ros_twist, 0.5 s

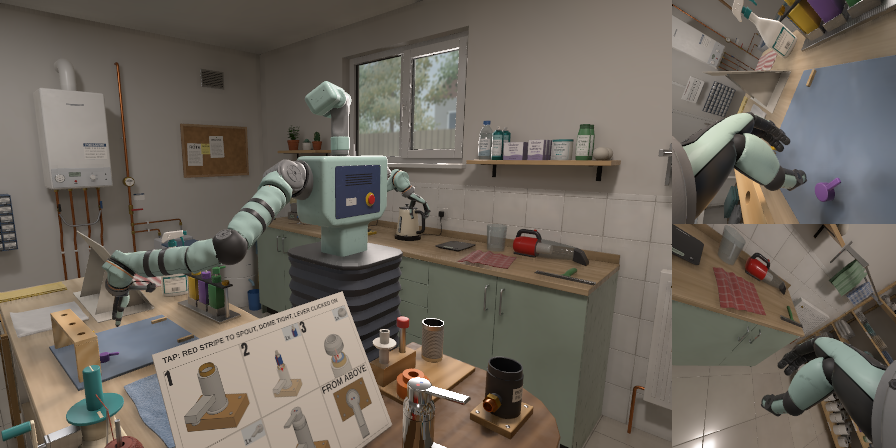R 29 -561 291, 0 0 -100, -72 -69 0, 40, tips 12 13 104, 18 66 105, 3 66 105. L 224 674 115, 7 20 -98, -95 30 0, 39, tips 13 -14 105, 18 -65 105, 3 -65 105. Base. Camera -973 1001 571, 69 -70 -17, -71 -70 -1

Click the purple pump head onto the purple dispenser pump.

right_twist: {linear: {x: 0.000, y: 0.001, z: 0.000}, angular: {x: 0.00, y: 0.00, z: 0.00}}
right_gripper: {position: 0.040}
right_thumb: {thumb_x: 0.000, thumb_y: 0.000, thumb_z: 0.000}
right_index: {index_x: 0.000, index_y: 0.000, index_z: 0.000}
right_middle: {middle_x: 0.000, middle_y: 0.000, middle_z: 0.000}
left_twist: {linear: {x: -0.016, y: 0.080, z: -0.095}, angular: {x: 0.04, y: -0.01, z: 0.05}}
left_gripper: {position: 0.039}
left_thumb: {thumb_x: 0.000, thumb_y: 0.000, thumb_z: 0.000}
left_index: {index_x: 0.000, index_y: 0.000, index_z: 0.000}
left_middle: {middle_x: 0.000, middle_y: 0.000, middle_z: 0.000}
cmd_vel: {linear: {x: 0.000, y: 0.000}, angular: {z: 0.000}}
